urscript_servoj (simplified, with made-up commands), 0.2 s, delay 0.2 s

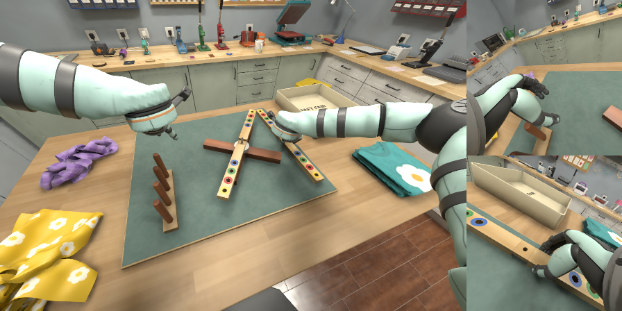R joints 100 58 -101 94 -151 96 -60, 626 -268 31, 35 9 -93, 26 -97 0, 26, tips 13 20 104, 20 58 105, 5 59 105. L joints 132 58 -112 118 -135 95 -54, 540 153 165, 36 -21 -91, -50 -87 0, 43, tips 12 -12 105, 20 -67 106, 5 -67 105. Torso joints 196. Base. Head -5 37. Camera 177 -7 455, 67 -6 -74, -8 -100 1
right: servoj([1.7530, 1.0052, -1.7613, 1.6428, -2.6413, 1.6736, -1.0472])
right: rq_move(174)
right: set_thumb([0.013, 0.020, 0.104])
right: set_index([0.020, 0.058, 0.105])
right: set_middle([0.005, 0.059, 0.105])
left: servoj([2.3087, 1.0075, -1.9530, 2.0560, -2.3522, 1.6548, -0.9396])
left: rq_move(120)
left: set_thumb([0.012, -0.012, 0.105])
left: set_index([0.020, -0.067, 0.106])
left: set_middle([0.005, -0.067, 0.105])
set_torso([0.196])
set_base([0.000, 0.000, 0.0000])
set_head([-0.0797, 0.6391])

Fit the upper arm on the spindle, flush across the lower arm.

right: servoj([1.7992, 1.0334, -1.7898, 1.6917, -2.6432, 1.6588, -0.9912])
right: rq_move(219)
right: set_thumb([0.017, 0.055, 0.089])
right: set_index([0.018, 0.040, 0.099])
right: set_middle([0.004, 0.043, 0.098])
left: servoj([2.3073, 1.0070, -1.9533, 2.0555, -2.3527, 1.6540, -0.9390])
left: set_index([0.020, -0.068, 0.106])
left: set_middle([0.005, -0.068, 0.105])
set_head([-0.0790, 0.6367])
